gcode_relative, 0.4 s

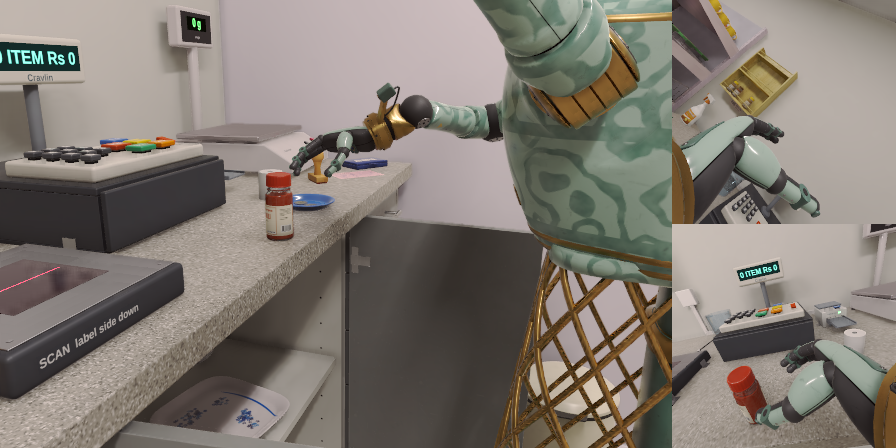R 454 -58 493, 27 79 -55, 95 -33 -1, 62, tips 13 2 104, 18 77 105, 4 77 105. L 385 90 832, 81 -56 19, -53 -83 -19, 81, tips 13 10 103, 18 -89 104, 3 -89 105. Camera 85 753 644, 36 -89 -27, -93 -37 0

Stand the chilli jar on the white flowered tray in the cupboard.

T1 G91 G1 X16.5 Y39.2 Z-28.4 A0.0 B0.0 C0.0 S48.6
T1 M100 (thumb) 0.1 3.9 0.0
T1 M100 (index) 0.0 -3.6 0.0
T1 M100 (middle) 0.0 -4.0 0.0
T2 G91 G1 X0.4 Y0.6 Z-0.1
